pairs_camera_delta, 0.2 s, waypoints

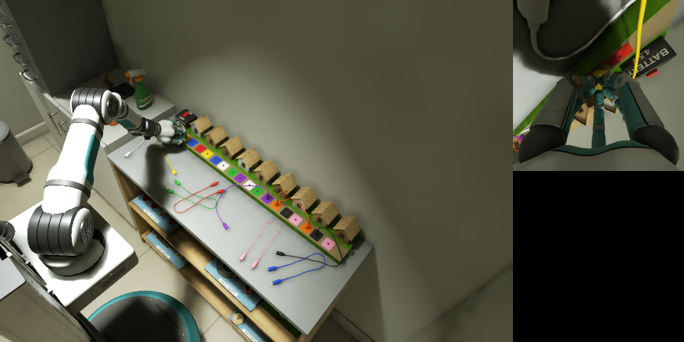R -341 -165 1613, 53 6 85, 58 -76 -30, 13, tips 0 -13 147, 13 -4 147, 8 13 147, -8 13 147, -13 -4 147. Base. Camera 1203, 6 -64 -77

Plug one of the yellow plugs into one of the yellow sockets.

position x=+2 y=-1 z=+1 rotation rx=+0.2 ry=+0.8 rz=-0.6 grip=-1 thumb thumb_x=+0 thumb_y=-9 thumb_z=+0 index index_x=+8 index_y=-3 index_z=+0 middle middle_x=-3 middle_y=+1 middle_z=-5 ring ring_x=+4 ring_y=-3 ring_z=-6 little little_x=-8 little_y=-3 little_z=+0 | base forward=+0 left=+0 turn_left=+0.0
